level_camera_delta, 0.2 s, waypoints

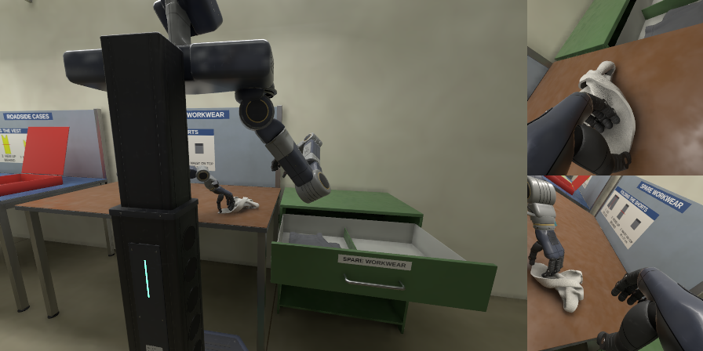R 81 167 1009, -25 94 24, -68 -34 65, 57, tips 15 11 125, 21 83 125, 4 83 126, -13 84 122, -27 85 110. L -201 377 1013, 0 100 0, -81 0 -59, 44, tips 15 -17 125, 21 -76 125, 4 -76 126, -13 -77 122, -28 -79 110. Base. Camera 1199, 0 18 98, 100 -1 0

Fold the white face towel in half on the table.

R500500500500501500501t500500500i500500500m500500500r500501499l500500500 L500505500500500500499t500500500i500501501m500501499r500500500l500500500 B500500500
